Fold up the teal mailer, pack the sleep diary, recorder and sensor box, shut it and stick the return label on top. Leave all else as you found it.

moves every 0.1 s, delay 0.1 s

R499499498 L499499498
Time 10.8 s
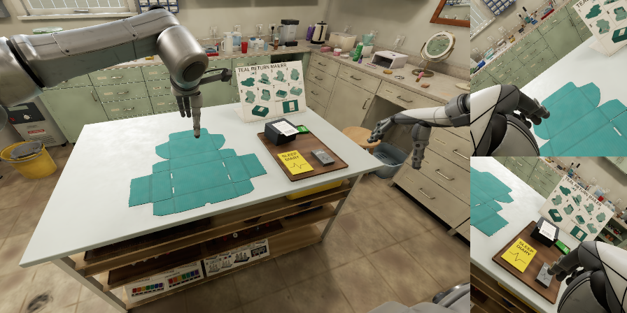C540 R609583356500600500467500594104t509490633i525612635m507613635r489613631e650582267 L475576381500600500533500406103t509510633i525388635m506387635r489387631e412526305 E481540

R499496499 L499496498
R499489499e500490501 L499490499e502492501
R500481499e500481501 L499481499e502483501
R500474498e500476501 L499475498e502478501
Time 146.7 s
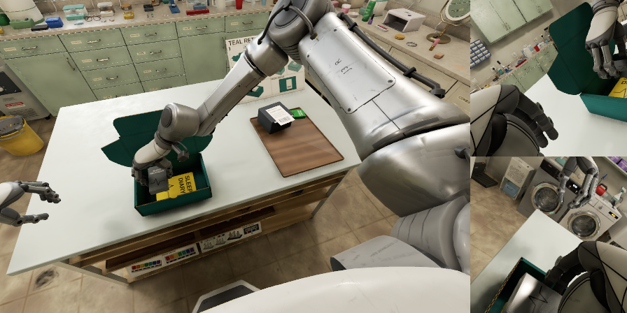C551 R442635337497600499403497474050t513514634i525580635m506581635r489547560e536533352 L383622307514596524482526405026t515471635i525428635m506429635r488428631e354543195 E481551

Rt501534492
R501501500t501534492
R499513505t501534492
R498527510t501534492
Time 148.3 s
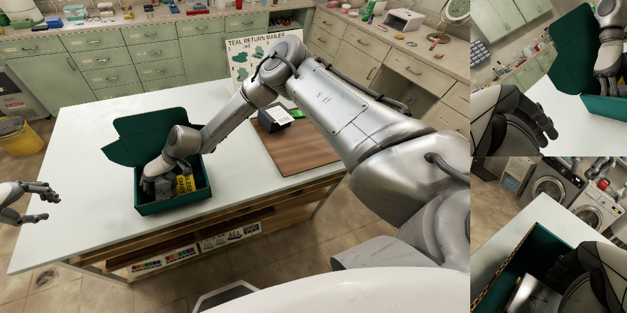C551 R440656340497600499403497474058t512512634i526585635m506586636r489547561e534553352 L383622307514596524482526405026t515471635i525428635m506429635r488428631e353543196 E481551

Rt499492500r500497507
Rt499492500m500503500r500498507
Rt499493500
Rr500500503
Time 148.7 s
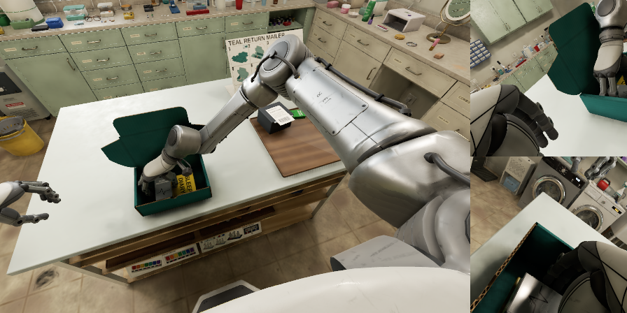C551 R440656340497600499403497474069t512508634i526593635m506593636r489543570e534553352 L383622307514596524482526405026t515471635i525428635m506429635r488428631e353543196 E481551

hold
Rm501501499r500500501
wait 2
R502476500t500498500m500502500
R503451498
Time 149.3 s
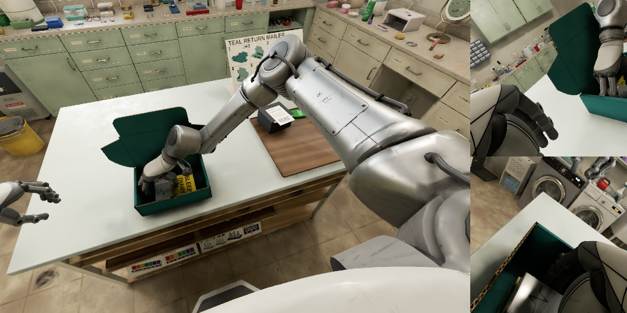C551 R440653340497600499403497474073t511504634i526593635m507593635r489543571e534550352 L383622307514596524482526405026t515471635i525428635m506429635r488428631e353543195 E481551

R504438490t500503500m500500501
R511444484499501500500t500502500m500499500
R532462494499508500500t500508500i500497500m500495500r500500499
R554480509499515500500t500502500i500501500m499500500r500500501
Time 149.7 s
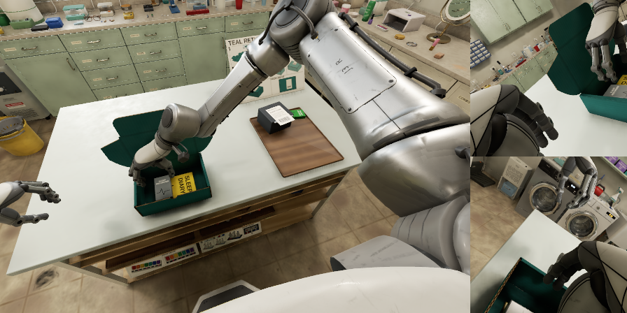C551 R446631337496600499402496479069t511507634i526592635m507592635r489543571e541529353 L383622307514596524482526405026t515471635i525428635m506429635r488428631e354543196 E481551

R567490518499518500500t500501500m500501500
R569492520500518500500r500500501
R567493518500519499500
R566492518499519499500e556484489
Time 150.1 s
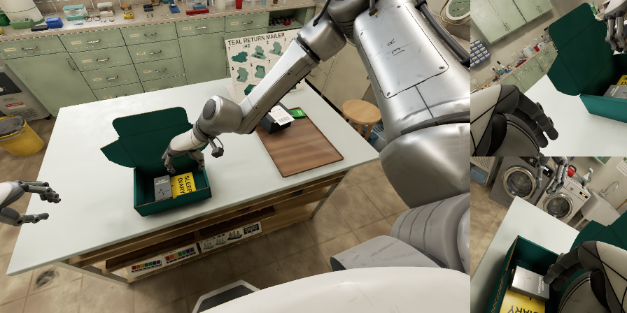C551 R473628345495600500400495506069t512508634i526593635m507593635r489543572e566522351 L382622307514596524482526405026t515471635i525428635m506429635r488428631e353543195 E481551

R565492520500519499500
R565494523500519499500
R563496529499519499500
R560499535499518499500
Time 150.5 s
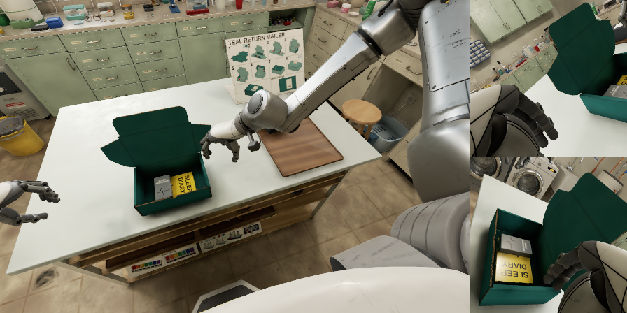C551 R499625355496600501406495533069t512508634i526594635m507593635r489543572e591518344 L382622307514596524482526405026t515471635i525428635m506429635r488428631e353543195 E481551

R555501542500519499500
R550503547500519499500
R546504550500519499500
R545505552501519500500e514504493
